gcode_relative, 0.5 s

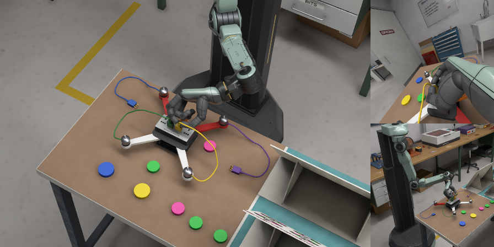R 593 176 105, 87 2 -49, 5 -100 4, 0, tips 23 43 129, 24 70 131, 8 52 90, -13 48 80. Camera 1480 810 1650, -48 -33 -81, -57 82 0

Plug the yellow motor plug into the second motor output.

G91 G1 X-5.4 Y-2.8 Z-10.5 A2.9 B-2.3 C-0.3 S0.0
M100 (index) -0.1 -0.9 -0.8
